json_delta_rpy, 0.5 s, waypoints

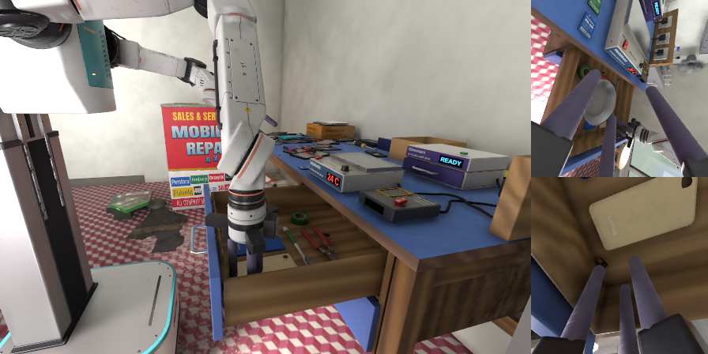R 460 -428 47, 1 1 -100, 85 53 1, 44. L 596 -59 265, 61 -60 -52, 37 -37 85, 78. Camera 386 -814 374, 25 92 -30, 97 -26 2

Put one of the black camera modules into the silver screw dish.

{"right": {"position": {"x": -2.0, "y": -0.2, "z": -8.0}, "rotation": {"roll": -0.2, "pitch": -0.2, "yaw": -0.1}}, "left": {"position": {"x": -5.8, "y": -2.1, "z": -0.4}, "rotation": {"roll": 0.0, "pitch": 0.0, "yaw": -0.1}, "grip": 0.66}}
